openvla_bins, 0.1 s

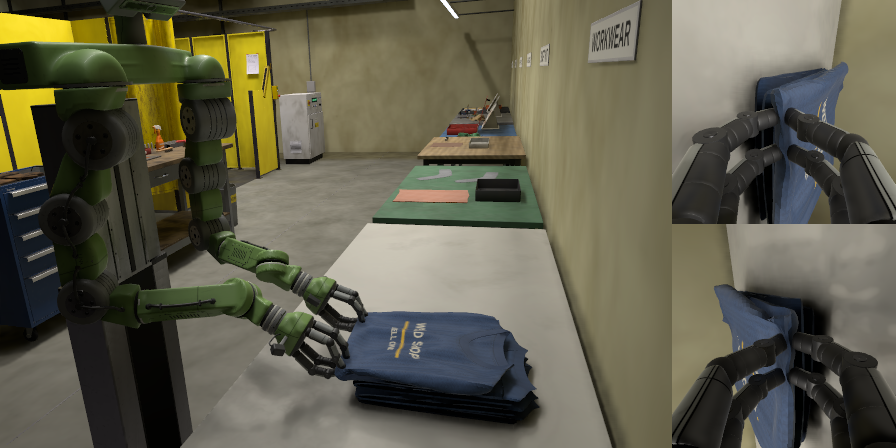R 10 287 1061, 86 51 -8, -45 81 37, 0, tips 18 -2 146, 18 14 146, -18 11 147, -18 -6 146. L 59 232 1240, 86 50 -8, 44 -82 -37, 1, tips 20 6 146, 18 -12 146, -18 -8 145, -18 10 145. Base. Camera 1448, -5 -96 -28

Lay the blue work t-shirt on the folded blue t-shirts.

128 128 128 128 128 128 0 128 128 128 128 128 128 128 128 128 128 128 128 128 128 128 128 128 128 0 128 128 128 128 128 128 128 128 128 128 128 128 128 128 128
